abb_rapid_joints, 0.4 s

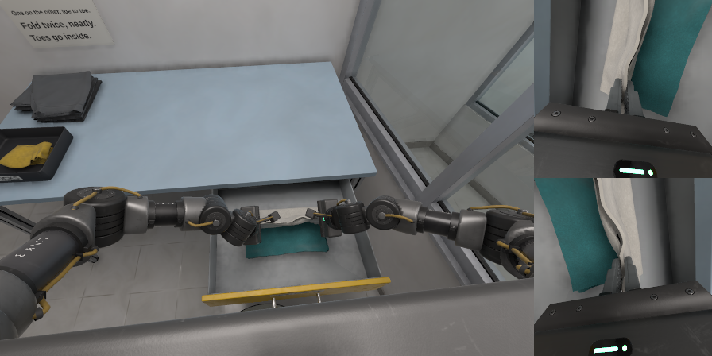R joints 32 43 -77 99 -22 -39 10, 456 -203 757, 41 27 -87, 90 -1 43, 8. L joints 51 11 -105 86 -27 -48 42, 458 -17 756, 40 -28 -87, -91 1 -42, 7. Torso joints 848. Base. Head -6 56. Camera 121 -7 1532, 55 -6 -83, -10 -99 0
T_ROB_R: MoveAbsJ [31.7,42.5,-76.9,98.6,-22.4,-39.4,9.8], vmax, fine, tool0;
T_ROB_R: g_MoveTo 7.6;
T_ROB_L: MoveAbsJ [51.5,11.1,-105.2,85.6,-26.8,-48.3,42.0], vmax, fine, tool0;
T_ROB_L: g_MoveTo 6.6;
Set_torso [848.1];
Set_base [0.0,0.0,0.0];
Set_head [-5.9,56.1];

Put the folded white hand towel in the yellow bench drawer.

T_ROB_R: MoveAbsJ [27.3,42.7,-79.2,98.5,-12.6,-39.9,3.2], vmax, fine, tool0;
T_ROB_R: g_MoveTo 5.4;
T_ROB_L: MoveAbsJ [49.0,10.9,-109.8,86.0,-18.7,-50.8,38.5], vmax, fine, tool0;
T_ROB_L: g_MoveTo 4.5;
Set_base [-0.2,0.0,0.0];
